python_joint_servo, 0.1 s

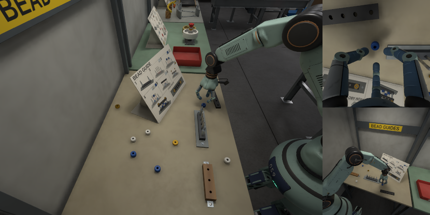R joints 48 33 95 9 47 -111, 340 -394 76, 0 1 -100, 54 84 1, 40, tips 0 -28 147, 24 14 146, -24 14 146. Torso joints 274. Base. Camera 568 314 703, 3 -70 -71, -100 -4 -1
arm.servo_j([0.840, 0.577, 1.663, 0.150, 0.816, -1.933])
arm.gripper.move(0.040)
arm.move_thumb(0.000, -0.028, 0.147)
arm.move_index(0.024, 0.014, 0.146)
arm.move_middle(-0.024, 0.014, 0.146)
torso.move(0.274)
base.move(0.000, 0.000, 0.000)

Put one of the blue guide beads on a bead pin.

arm.servo_j([0.840, 0.626, 1.666, 0.153, 0.758, -1.940])
arm.move_index(0.025, 0.014, 0.146)
